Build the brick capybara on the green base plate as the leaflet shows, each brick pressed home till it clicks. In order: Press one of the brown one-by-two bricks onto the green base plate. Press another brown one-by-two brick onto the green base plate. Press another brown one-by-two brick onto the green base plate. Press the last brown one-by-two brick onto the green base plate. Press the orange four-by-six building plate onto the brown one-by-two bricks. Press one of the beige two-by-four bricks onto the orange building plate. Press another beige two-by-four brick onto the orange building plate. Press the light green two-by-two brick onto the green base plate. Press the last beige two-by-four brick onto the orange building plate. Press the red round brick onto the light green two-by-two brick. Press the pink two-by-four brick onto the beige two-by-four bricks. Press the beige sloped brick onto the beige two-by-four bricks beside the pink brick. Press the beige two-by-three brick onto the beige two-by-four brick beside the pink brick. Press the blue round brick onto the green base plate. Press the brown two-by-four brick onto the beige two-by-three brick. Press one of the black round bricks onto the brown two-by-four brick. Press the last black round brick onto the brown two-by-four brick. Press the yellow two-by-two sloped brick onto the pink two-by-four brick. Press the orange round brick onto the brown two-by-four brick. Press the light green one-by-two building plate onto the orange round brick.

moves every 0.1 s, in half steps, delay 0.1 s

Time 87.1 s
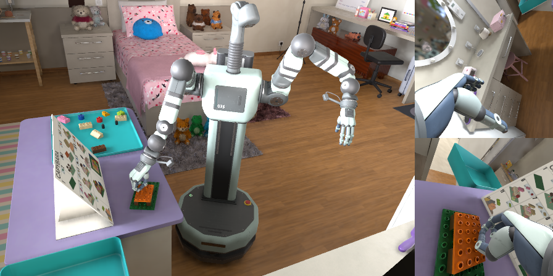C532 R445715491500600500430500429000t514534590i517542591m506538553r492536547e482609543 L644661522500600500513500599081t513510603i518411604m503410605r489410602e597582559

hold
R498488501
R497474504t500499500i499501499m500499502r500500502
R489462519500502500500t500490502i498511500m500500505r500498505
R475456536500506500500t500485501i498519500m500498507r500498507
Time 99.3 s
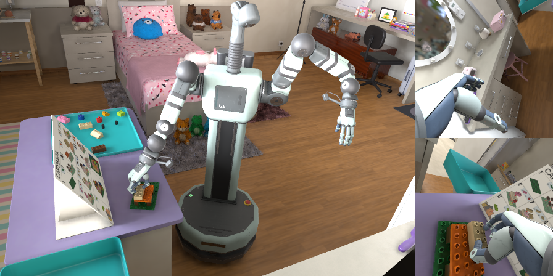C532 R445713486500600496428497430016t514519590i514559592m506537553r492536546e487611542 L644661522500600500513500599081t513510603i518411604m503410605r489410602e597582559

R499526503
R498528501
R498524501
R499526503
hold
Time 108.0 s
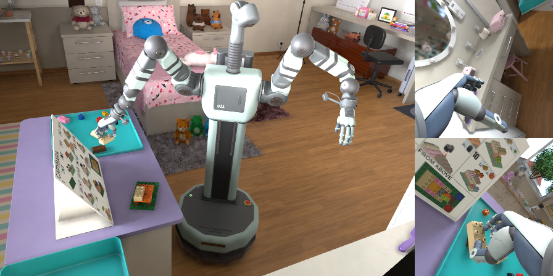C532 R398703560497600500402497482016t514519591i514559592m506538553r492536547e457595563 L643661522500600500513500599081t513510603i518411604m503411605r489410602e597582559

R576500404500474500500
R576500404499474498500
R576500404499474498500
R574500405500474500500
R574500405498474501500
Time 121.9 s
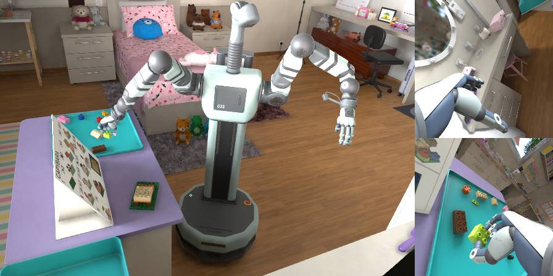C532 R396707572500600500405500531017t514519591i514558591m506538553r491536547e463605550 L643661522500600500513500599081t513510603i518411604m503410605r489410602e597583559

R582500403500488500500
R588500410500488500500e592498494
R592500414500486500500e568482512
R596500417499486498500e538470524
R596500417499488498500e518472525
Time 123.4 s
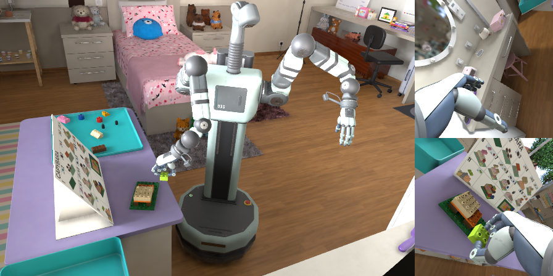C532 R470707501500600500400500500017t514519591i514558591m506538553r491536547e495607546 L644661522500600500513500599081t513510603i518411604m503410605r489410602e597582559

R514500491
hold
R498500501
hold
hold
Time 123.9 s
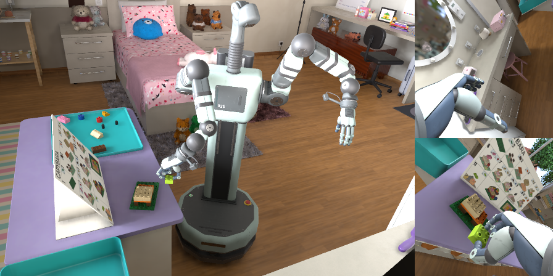C532 R473707498500600500400500500017t514519591i514558591m506538553r491536547e497609544 L644661522500600500513500599081t513510603i518411604m503410605r489410602e597582559

R499498503
hold
R497498504
R495498503
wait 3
B498496499
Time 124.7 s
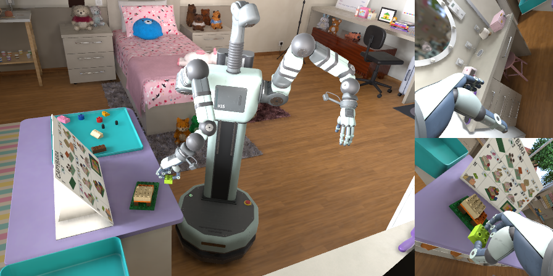C532 R473707498500600500400500500017t514519591i514558591m506538553r491536547e496609544 L644661522500600500513500599081t513510603i518411604m503410605r489410602e597582559

Rt499507497 B491486498
B483474496
B480467495
B482470495
B488481497
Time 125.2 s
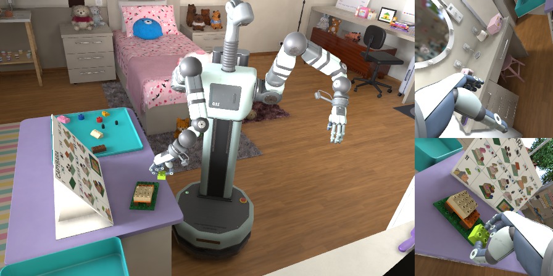C532 R463707506500600500400500501017t513519591i514559591m506538553r491536547e486609552 L634661528500600500514500599081t513510603i518411604m503410605r489410602e587582566

hold
hold
hold
hold
hold
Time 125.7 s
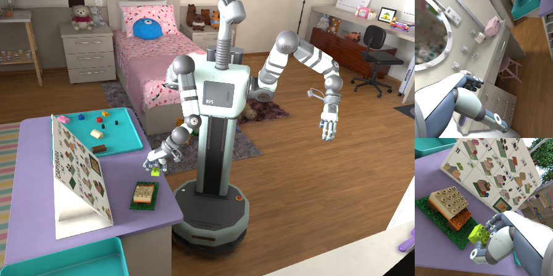C532 R459707509499600501400499501017t513519591i514559591m506538553r491536547e482609556 L630662530499600500514500599081t513510603i518411604m503410605r489410602e584582569

hold
hold
hold
hold
hold
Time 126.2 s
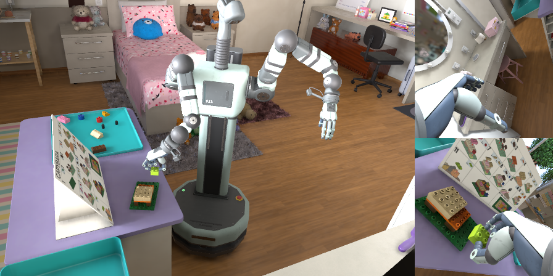C532 R458707510500600500400500501017t513519591i514559591m506538553r491536547e482609556 L629661531500600500514500599081t513510603i518411604m503410605r489410602e583582569

R497510504
R497524504
R498544501499502498500
R500554500497504499500
R498550501e491542477
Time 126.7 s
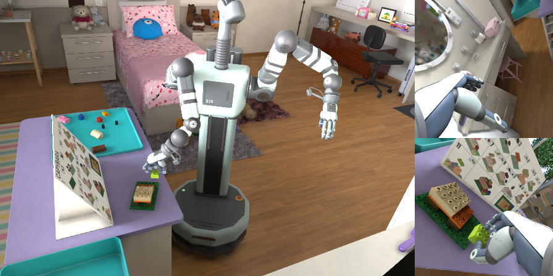C532 R458712510500600500400500502017t513519591i514559591m506538553r491536547e482613554 L629661531500600500514500599081t513510603i518411604m503410605r489410602e583582569

R499536503e484536481
R499522503
R499510503
R499504503
hold
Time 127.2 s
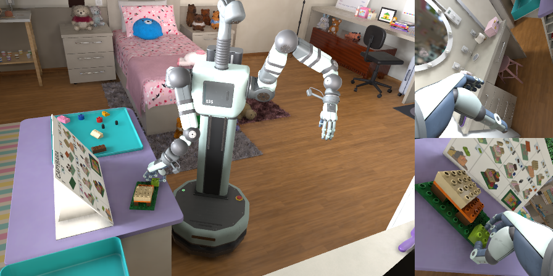C532 R458721510500600499400500503017t513519591i514559591m506538553r491536547e480620550 L629661531500600500514500599081t513510603i518411604m503410605r489410602e583582569

hold
hold
R498498501t501511496i502487495
R498496501t501512496
R496496502i502486495
hold
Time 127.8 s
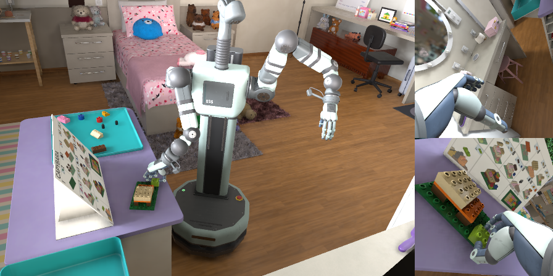C532 R458721509500600499400500503016t513519591i514558592m506538553r491536547e480620550 L629661531500600500514500599081t513510603i518411604m503410605r489410602e583582569

R496502502t501512495
R498506501i503486494
R499510503
R499514503
R498518501502500499500
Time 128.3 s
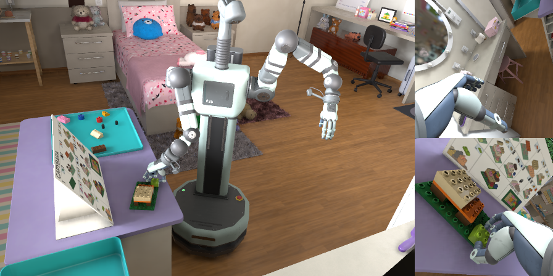C532 R457722510500600499400500503016t513519590i515558592m506538553r491536547e479621550 L629661531500600500514500599081t513510603i518411604m503410605r489410602e583582569

R498520501
R498516501
R498516501
hold
hold
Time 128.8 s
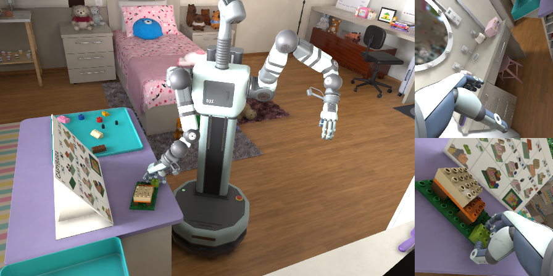C532 R457723509499600499400500504016t513519590i515559592m506538553r491536547e480622549 L629661531500600500514500599081t513510603i518411604m503411605r489410602e583582569

R499514503
hold
R499512503t501509498i500489496
R499506503t500503499i500496499
R499502503t500499500i501500500
R499500503i501500500
R499498503t500498500i500501500
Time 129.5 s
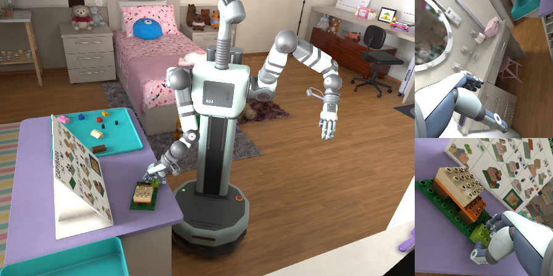C532 R457723509500600500400500503017t513519590i515559591m506538553r491536547e480622549 L629661531500600500514500599081t513510603i518411604m503410605r489410602e583582569

R499494503i500501500
R499490503t500496500i500503500
R499482503t500495500i499506500m500499503r500499502
R497472504i498504500m500499506r501498505
R493450508t500499501m500499506r501498505
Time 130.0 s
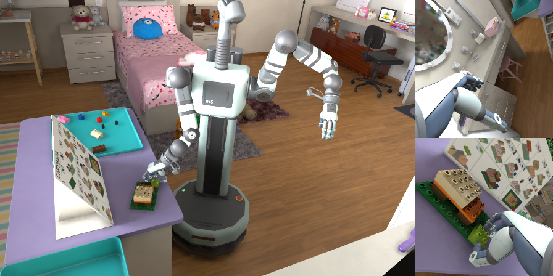C532 R458721509500600500400500503023t513514590i515563592m506537553r491536547e480620550 L629661531500600500514500599081t513510603i518411604m503410605r489410602e583582569

R482432518t501500501m500500505r500499505
R457436540500502500500m500500504r500500504
R432454561500504500500
R414474576500504500500r500500502
R405490585500506500500
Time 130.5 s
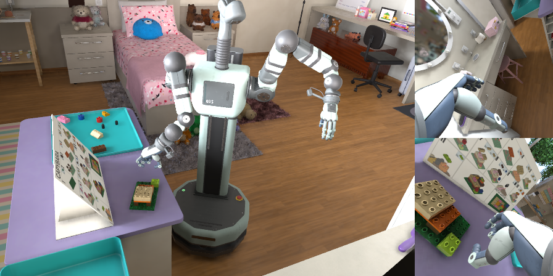C532 R449707517500600499400500505025t514513591i513565592m506536562r492534554e472606557 L629661531500600500514500599081t513510603i518411604m503410605r489410602e583582569

R406498587501506502500
R406500587501506502500
R404498588501506502500
R404498588501506502500
R403498586501506502500
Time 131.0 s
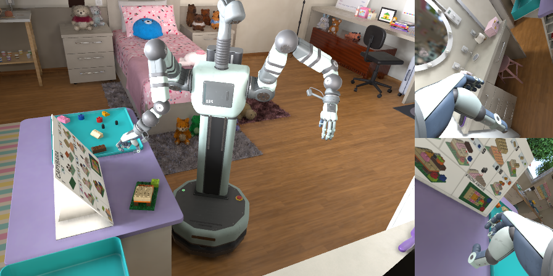C532 R423706541499600500401499510025t514513591i513565592m506536562r492534555e452598567 L629661531500600500514500599081t513510603i518411604m503410605r489410602e583582569

R400498583500506500500
R397498578500506500500
R395498572501506502500
R392498567499506503500
R387498560499506503500
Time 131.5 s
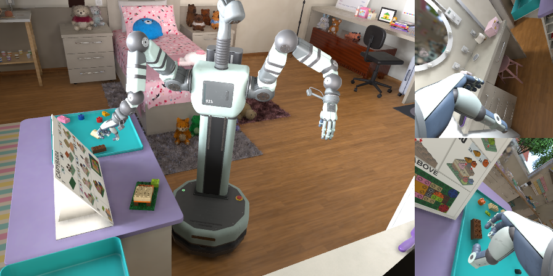C532 R395706563499600500401499516025t514513591i513565592m506536562r492534555e432596583 L629661531500600500514500599081t513510603i518411604m503410605r489410602e583582569

R383498551501508502500
R380498541501508502500
R379498529501506502500e456532528
R380502522501504502500e456542519
R389510517501504502500
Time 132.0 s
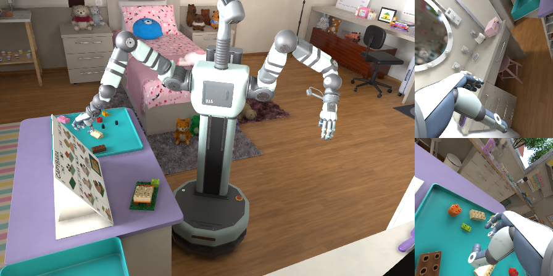C532 R362706576498600500402498522025t514513591i513565592m506536562r492534555e418601596 L629661531500600500514500599081t513510603i518411604m503410605r489410602e583582569

R402518513499504503500
R429528509
R455536508
R479530503
R496520502
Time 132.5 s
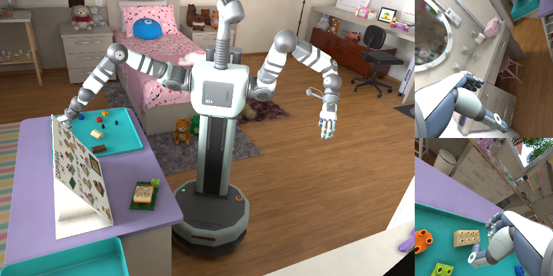C532 R339713580497600501403497524025t514513591i513565592m506536562r492534555e409615596 L628661531500600500514500599081t513510603i518411604m503410605r489410602e583582569

R503508501
R503500501500500500500
hold
hold
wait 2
R503498501
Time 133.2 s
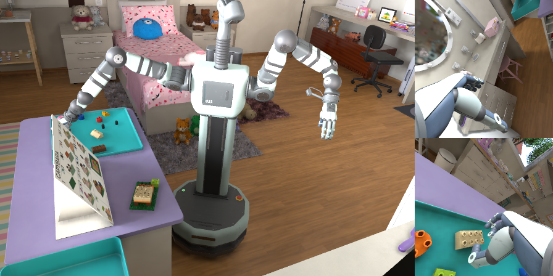C532 R338716580497600501403497524025t514513591i513565592m506536562r492534555e408618595 L628661531500600500514500599081t513510603i518411604m503410605r489410602e583582569

R504498500
hold
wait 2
R501504502500502500500t500503500i500497500
R501512502t499503499i500497499
R499520503t499501500i500499500
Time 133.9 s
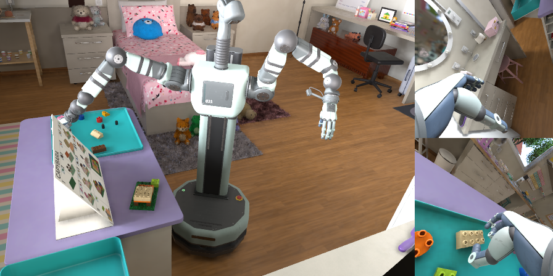C532 R338716580497600501403497525024t514514591i513564592m506536562r492534555e408618595 L628661531500600500514500599081t513510603i518411604m503410605r489410602e583582569

R499522503500502500500i500499500
R501518502t501504499i501494498m500500499r500500499
R501510502t501500500i500499500m499500500r500501500
Rt501500500r500500501
R503500501t500499500m500500501r500500501
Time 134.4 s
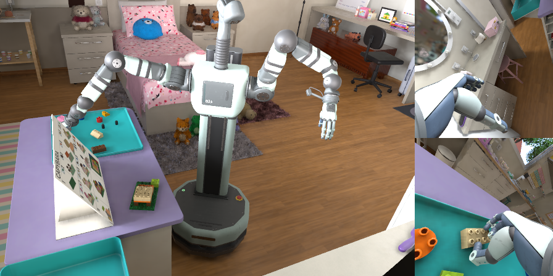C532 R338722580497600501403497526018t514517590i514559590m505536562r492534555e406622594 L628661531500600500514500599081t513510603i518411604m503410605r489410602e583582569

hold
Ri500501500
Rt500502500i500498500
Rt500505500i500495500
hold
Rt500504500i500495500
Rt500501499i500498499r500500499
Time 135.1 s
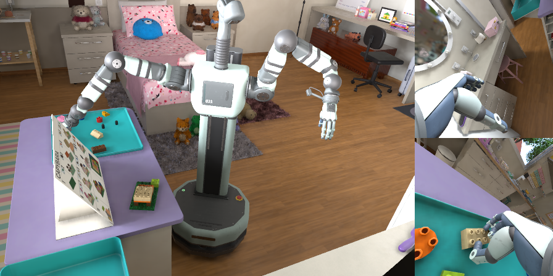C532 R338722580497600501403497526017t514519591i514559592m505536562r492534556e406623594 L628661531500600500514500599081t513510603i518411604m503410605r489410602e583582569

Rt500502499i501496498m500500498r500500498
R501498502m500500497r500500497
R501486502t501504499i501495499
R503470501t501505499m500500497r500500498
R507444501r500500498
R518424500501496502500i501494498m500500497r500500498
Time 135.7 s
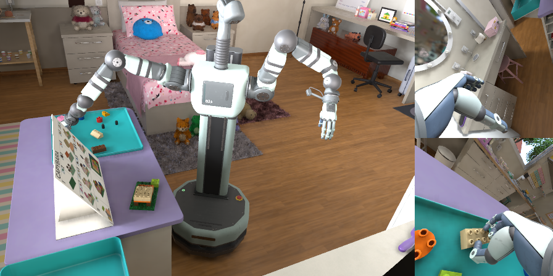C532 R338719580498600501403498526016t514519591i514558592m505536559r492534553e407620594 L628661531500600500514500599081t513510603i518411604m503410605r489410602e583582569

R553430499500490500500
R587446496500486500500t500505498m500500497r500500498
R608468491500480500500e554430501
R621488485500474500500e563440474
R625498478500472500500m500501498r500501498e566452462
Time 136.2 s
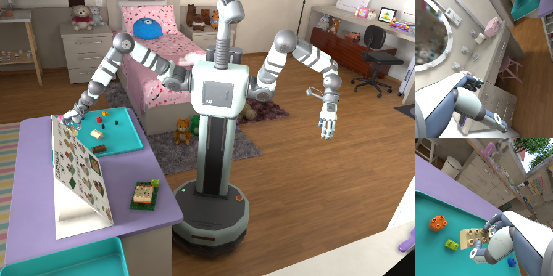C532 R355704578497600500401497515016t514519591i514558592m505536555r492534550e418601598 L629661531500600500514500599081t513510603i518411604m503410605r489410602e583582569

R625500469502472499500
R622502459501472497500
R618502450499472498500
R610500439499472498500r500501499
R604500430502472499500
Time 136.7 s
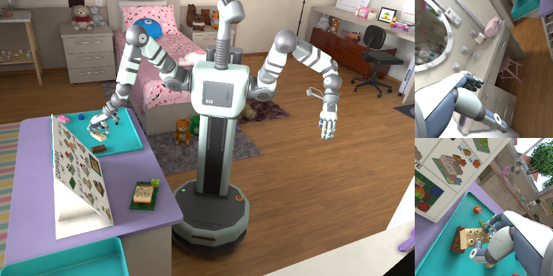C532 R389703567497600499401497488016t514519591i514558592m505537553r492535548e434592588 L629661531500600500514500599081t513510603i518411604m503410605r489410602e583582569

R597500421502472499500
R592502414499472498500
R585500409499472498500
R580500402499472498500
R576500400499472498500
